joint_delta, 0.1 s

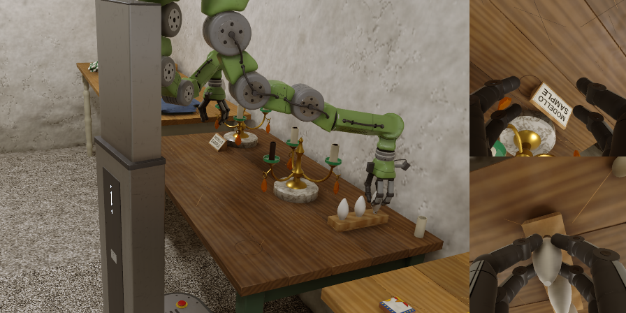R joints 21 26 39 17 150 98 -116, 584 -386 74, 0 0 -100, -41 -91 0, 8, tips 19 -13 145, 18 12 146, -18 14 146, -18 -14 146. L joints 30 -8 51 68 58 -145 -29, 440 407 160, 0 0 -100, -55 83 0, 63, tips 19 40 147, 18 -39 146, -18 -40 147, -18 40 146. Torso joints 773. Base. Camera -631 -1264 722, 55 76 -34, 82 -57 5

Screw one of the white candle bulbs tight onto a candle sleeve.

R488470573502472562465492t500504498i500493497m500493498r500508497 L500500500500500500500501t500499500i500500500m500500500r500500500 B500500500
